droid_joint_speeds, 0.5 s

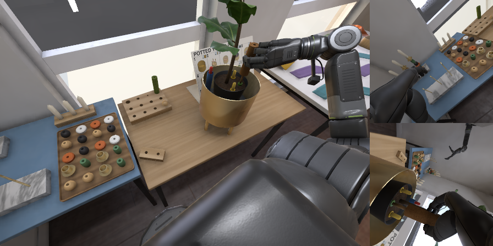R joints -24 54 66 100 121 -84 -125, 333 -528 389, 92 1 -38, -1 100 1, 26, tips 15 25 124, 23 66 125, 6 66 125, -10 43 55, -22 42 51. L joints 101 97 -87 121 89 -65 11, 371 402 339, 0 0 -100, -97 26 0, 96, tips 15 31 112, 21 -124 112, 4 -125 113, -13 -125 110, -29 -121 89. Torso joints 315. Base. Head -36 52. Camera 62 -45 678, 48 -36 -80, -59 -81 1

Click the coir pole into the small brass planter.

[0.00, -0.04, -0.03, 0.00, -0.02, 0.00, -0.04, 0.88, 0.000, 0.000, 0.000, 0.000, 0.000, 0.000, 0.000, 0.000, 0.000, 0.000, 0.000, 0.000, 0.000, 0.000, 0.000, 0.00, 0.00, 0.00, 0.00, 0.00, 0.00, 0.00, 0.00, 0.000, 0.000, 0.000, 0.000, 0.000, 0.000, 0.000, 0.000, 0.000, 0.000, 0.000, 0.000, 0.000, 0.000, 0.000, 0.000, 0.000, 0.000, 0.000, 0.00, 0.00]
